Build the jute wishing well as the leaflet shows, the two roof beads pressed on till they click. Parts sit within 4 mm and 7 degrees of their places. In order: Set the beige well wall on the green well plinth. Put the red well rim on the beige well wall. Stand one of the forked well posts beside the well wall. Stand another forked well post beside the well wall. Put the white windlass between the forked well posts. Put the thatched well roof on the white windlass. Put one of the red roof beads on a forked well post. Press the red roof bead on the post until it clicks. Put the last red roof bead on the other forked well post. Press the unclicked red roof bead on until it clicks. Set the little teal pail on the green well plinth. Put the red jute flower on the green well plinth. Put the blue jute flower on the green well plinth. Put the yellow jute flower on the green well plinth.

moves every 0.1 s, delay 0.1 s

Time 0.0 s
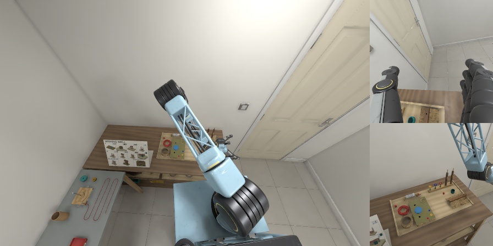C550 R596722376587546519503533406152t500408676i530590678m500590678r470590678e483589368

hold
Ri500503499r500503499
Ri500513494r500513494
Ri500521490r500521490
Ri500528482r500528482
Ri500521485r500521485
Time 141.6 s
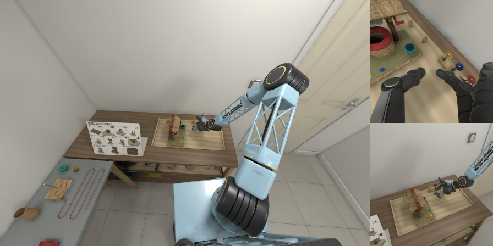C550 R529720433461568562575485564025t500473676i530621661m500522678r470619662e605571365

R546515516506518504500e522525500
R544517518505517504500m500501500e522528500
R542518520505516504500t500501500i500501499r500503497
R531515517504511503500r500503497
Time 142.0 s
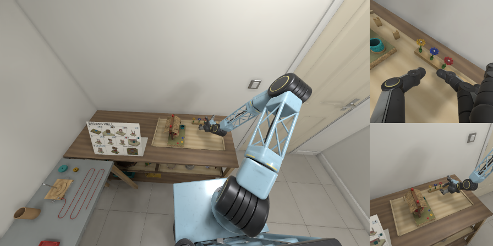C550 R548727440473561574589486543026t500474676i530625656m500523678r470617664e614582365

R519510512502507501500r500504497
R509505507501504500500r500505496
R504502504
R502501502r500505496
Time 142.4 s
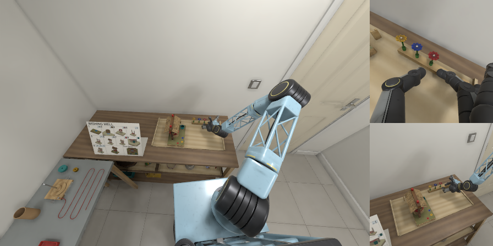C550 R554729444478559577592486537025t500475676i530625657m500523678r470620661e616586365

Rr500505495
R500501500r500504496
hold
R500500500
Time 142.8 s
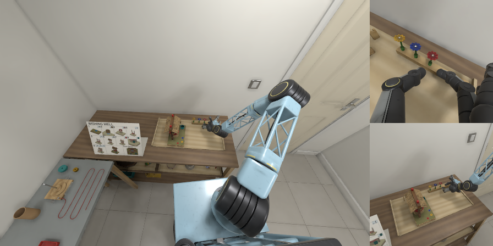C550 R554730445478559577592486537025t500475676i530625657m500523678r470625657e616587365

hold
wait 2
R497502507t500503500m500498500
R494503514500501501500t500504500m500496500
R491505520t500504500m500496500
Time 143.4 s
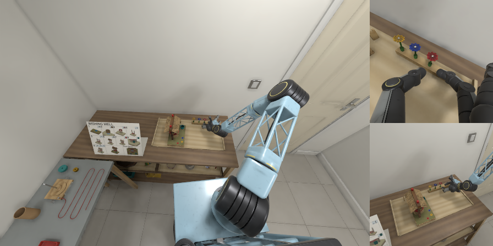C550 R552730447478559577592487536022t500476676i530625657m500522678r470625657e615588366

R492506522t500504500m500496500
R494505519t500504500m500496500
R496504514t500504500m500496500
R498502507t500504500m500496500
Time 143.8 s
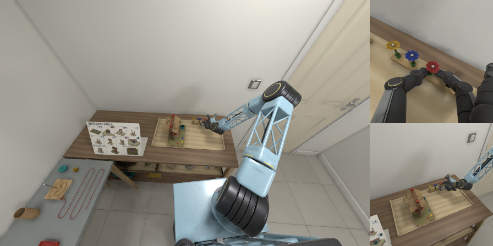C550 R550732455478559578592487536013t500481676i530625657m500517678r470625657e612591370

Rt500504500m500496500
R500499500t500504500m500496500
Rt500504500m500496500
Rt500504500m500496500
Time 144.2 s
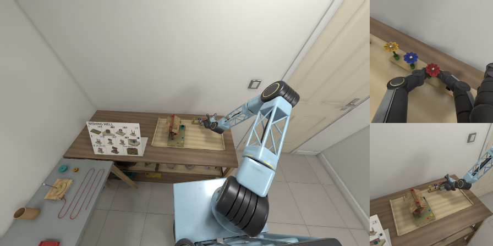C550 R550732456478559578592487536004t500485676i530625657m500513678r470625657e611591370

Rt500504500m500496500
Rt500499500m500499500
Rt500503498i500498502m500494497r500498502
Rt500506497i500494505m500489495r500493506
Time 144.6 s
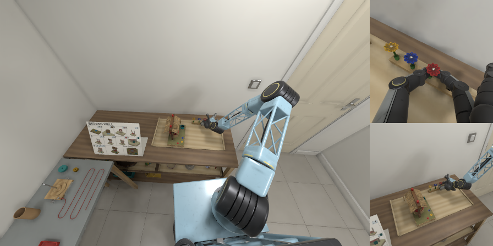C550 R550732456478559578592487536002t500486676i530625657m500511678r470625657e611591370

Rt500509496i500493506m500486494
R500499500i500492506r500492506
R500490500t500509497i500492506r500492506
R499481498i500492506r500492506
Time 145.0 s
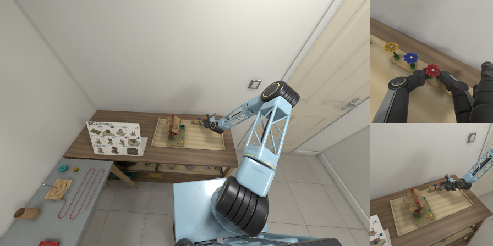C550 R550731455478559578592487536000t500487675i530616664m500509677r470616664e611590369

R496479486i500492505r500492505
R491483472i500492505r500492505
R482489461i500492505r500492505
R472492456i500492505r500492505
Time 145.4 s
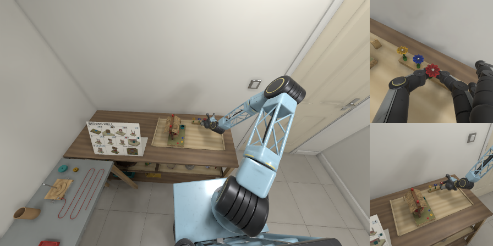C550 R546724446478559578592487536000t500487675i530607670m500510677r470606670e610582367

R463494457i500492505r500492505
R459494461i500494503r500492504
R455495464
R454496466
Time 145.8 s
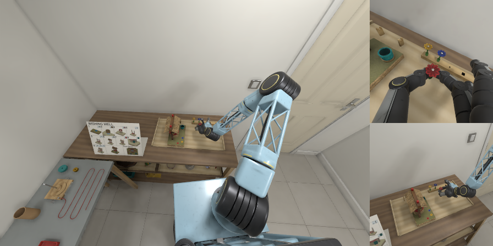C550 R530721429478559578592487536000t500487675i530598675m500510677r470597675e601580371

R453498467i500497501r500497501
R452498468
R452499468
R453500467
